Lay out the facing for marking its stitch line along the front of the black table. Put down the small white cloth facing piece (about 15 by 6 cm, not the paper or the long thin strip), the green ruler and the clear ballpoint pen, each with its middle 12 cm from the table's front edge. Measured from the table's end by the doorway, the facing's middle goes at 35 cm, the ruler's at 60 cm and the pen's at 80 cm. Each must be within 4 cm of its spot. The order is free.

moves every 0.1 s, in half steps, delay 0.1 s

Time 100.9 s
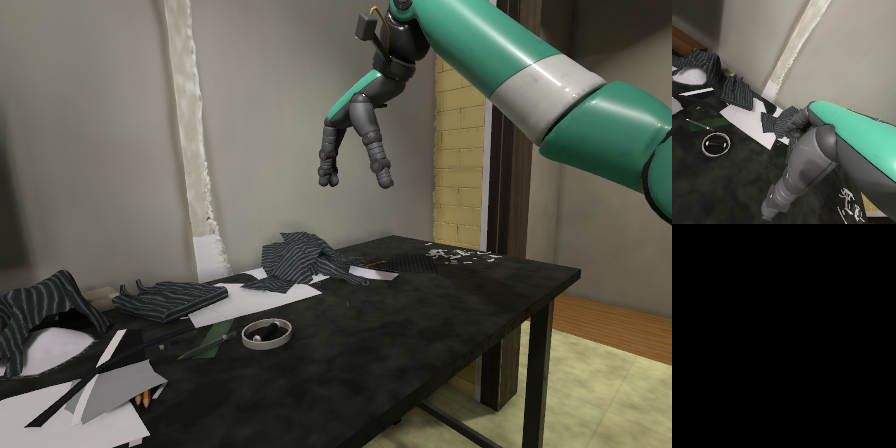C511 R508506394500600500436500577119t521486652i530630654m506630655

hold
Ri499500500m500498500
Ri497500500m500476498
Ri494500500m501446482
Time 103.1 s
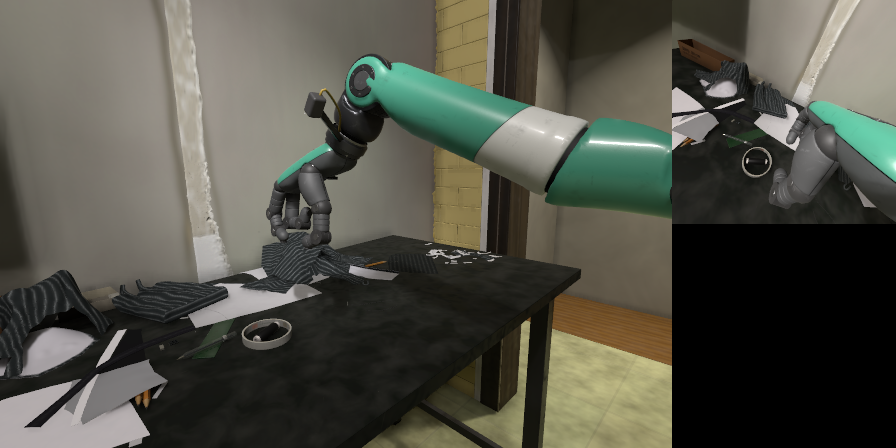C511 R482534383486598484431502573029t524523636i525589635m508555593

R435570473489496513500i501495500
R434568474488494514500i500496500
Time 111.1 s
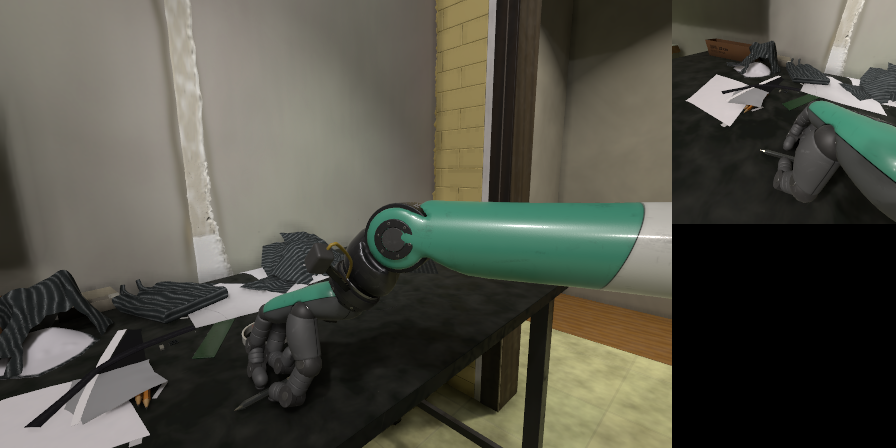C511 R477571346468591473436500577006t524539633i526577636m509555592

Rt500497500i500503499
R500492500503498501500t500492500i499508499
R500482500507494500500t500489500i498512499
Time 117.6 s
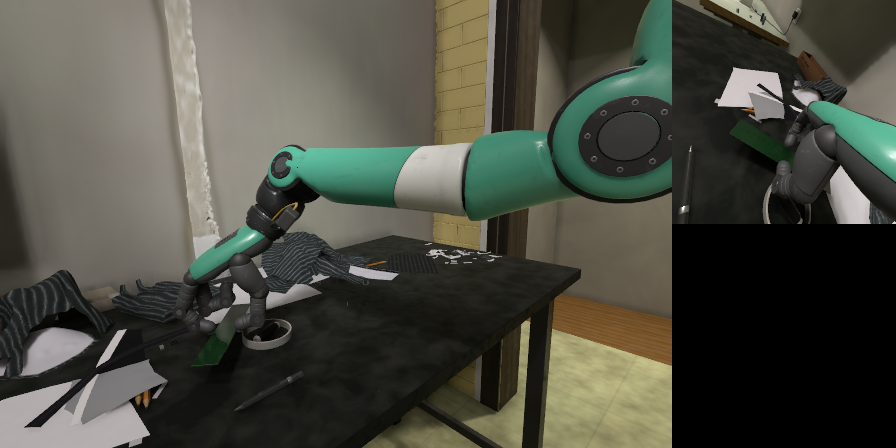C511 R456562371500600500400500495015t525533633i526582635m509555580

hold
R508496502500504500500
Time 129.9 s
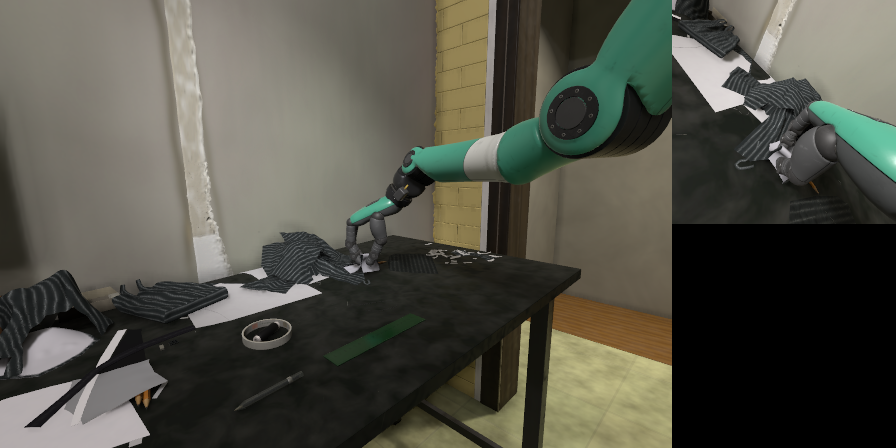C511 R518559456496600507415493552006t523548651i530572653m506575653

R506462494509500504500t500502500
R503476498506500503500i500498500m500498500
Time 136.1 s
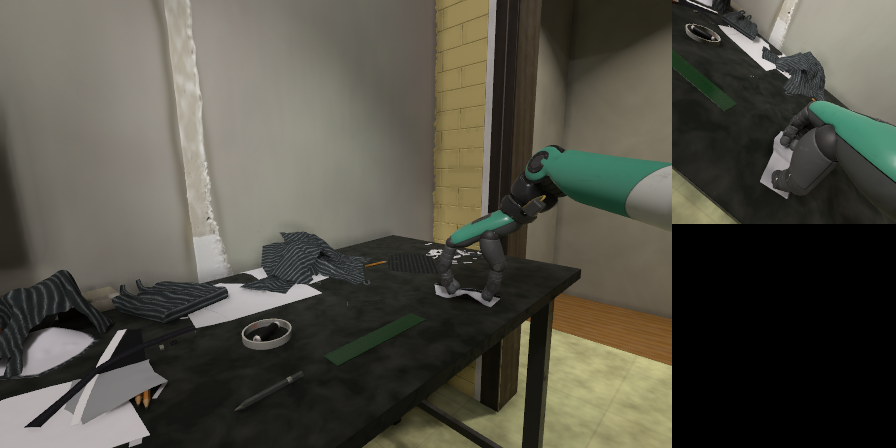C511 R566565412499600502423497564048t521525653i530594655m506594654

R503446494522500506500t500482501i500517501m500516501
R504432486528500509500t500475500i500522500m500521500
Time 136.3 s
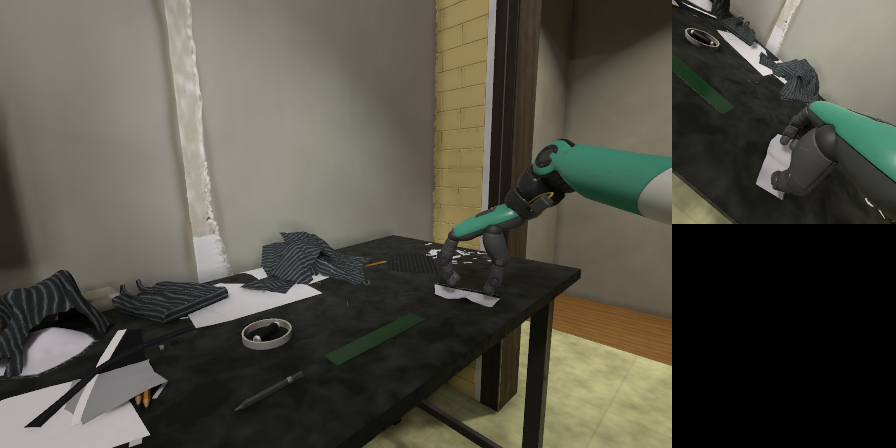C511 R567560412497600510424492564056t521521654i530597655m506598655

R506426478531500510500t500480499i500517499m500517499
R506432475528500509500
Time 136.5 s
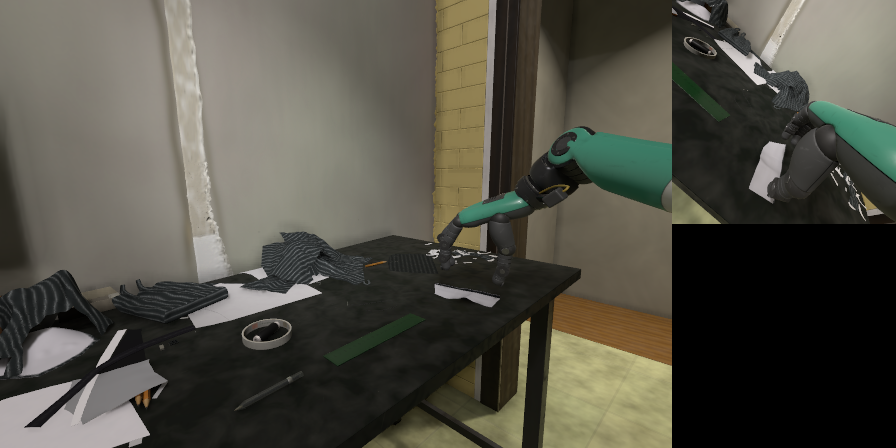C511 R567552411493598521424482562087t521505654i530613655m506613655

R507442480525500506500
R504458486517500506500
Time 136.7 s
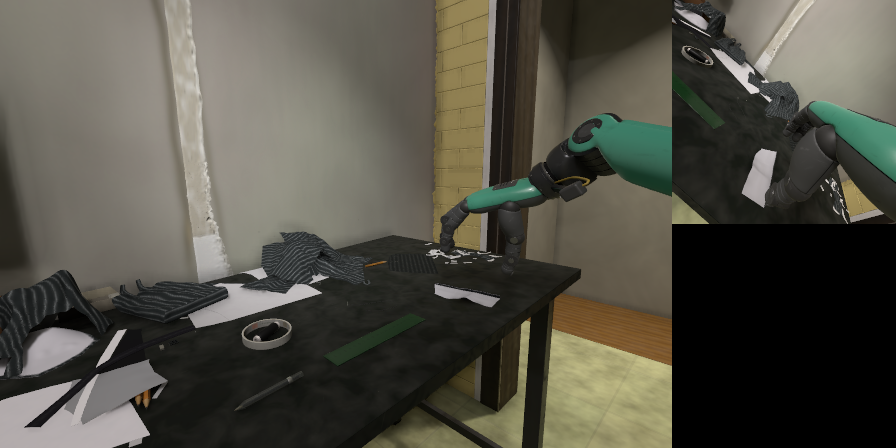C511 R568545408491595531425473560098t521499653i530618655m506618654

R502476492511500503500
R501490497505500501500
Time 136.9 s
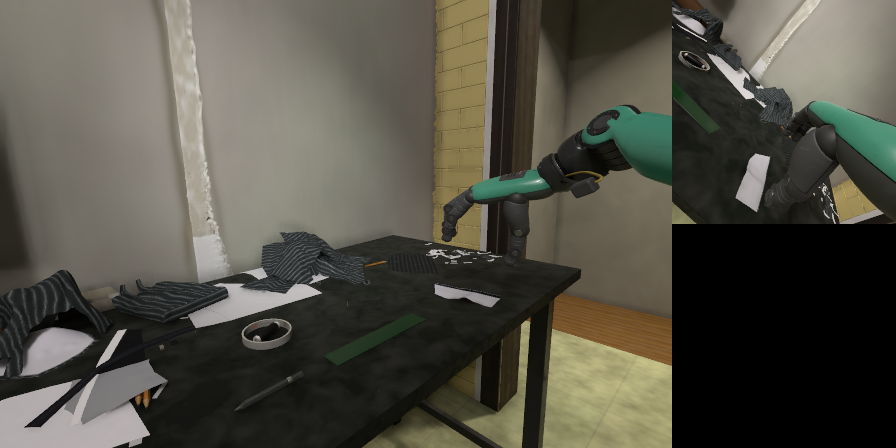C511 R568541407489593536425468558099t521498653i530618655m506618654

hold
hold
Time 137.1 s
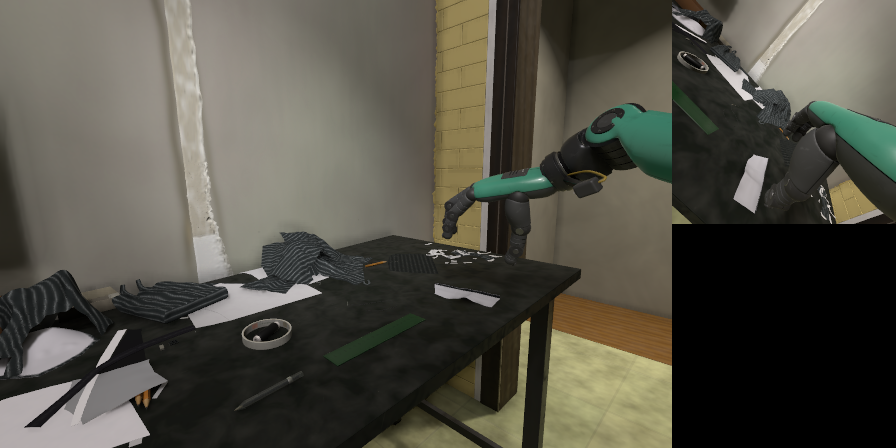C511 R568540407489592537425467558100t521498653i530618655m506618654

hold
hold
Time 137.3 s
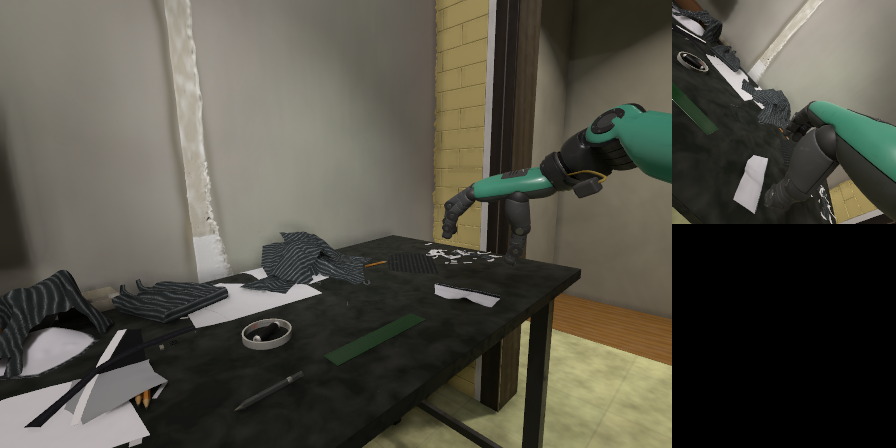C511 R568540407488592537425467558100t521498653i530618655m506618654

hold
hold
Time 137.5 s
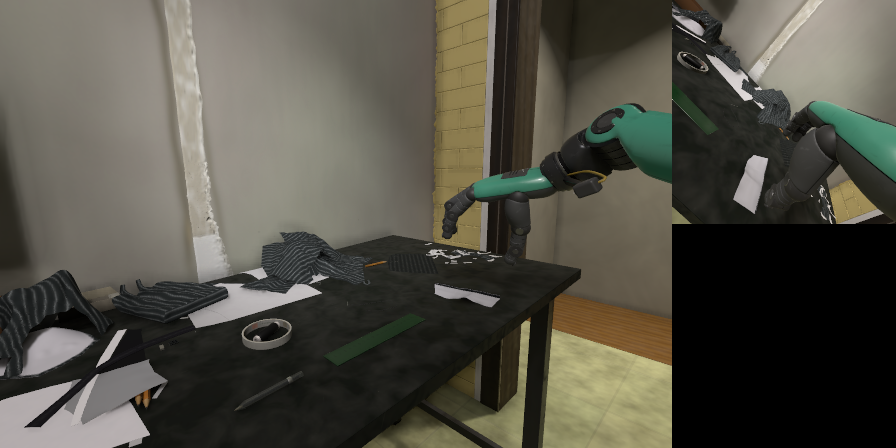C511 R568540407489592537425467558100t521498653i530618655m506618654

hold
hold
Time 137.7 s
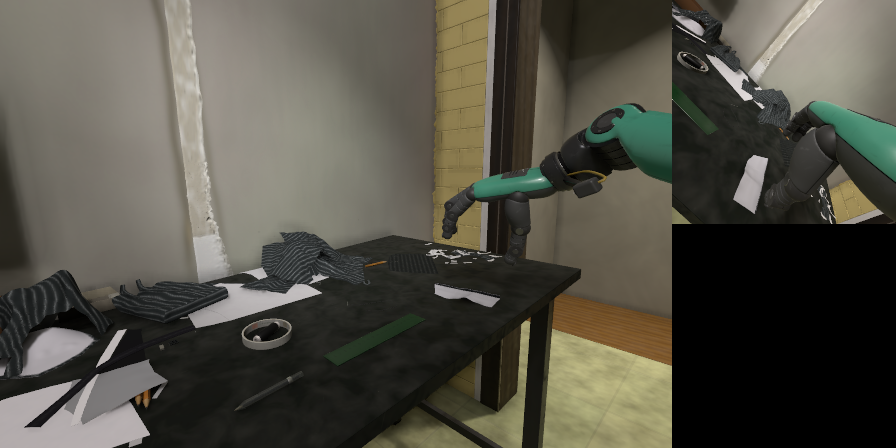C511 R568540407489592537425467558100t521498653i530618655m506618654

hold
hold
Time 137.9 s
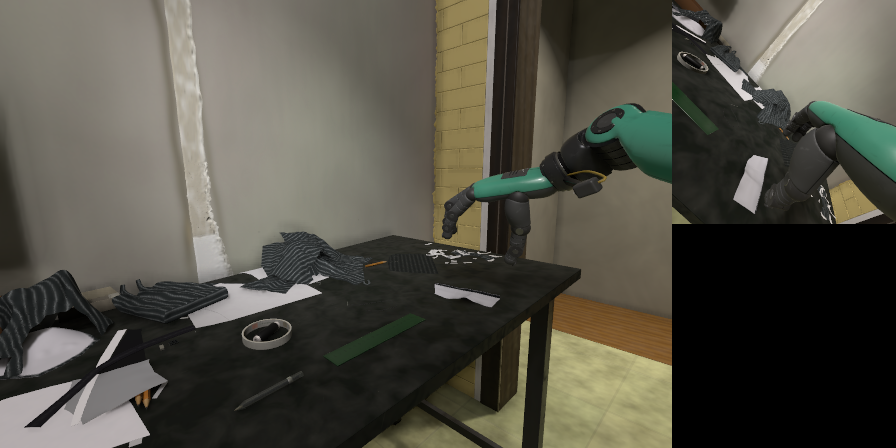C511 R568540407489592537425467558100t521498653i530618655m506618654

done
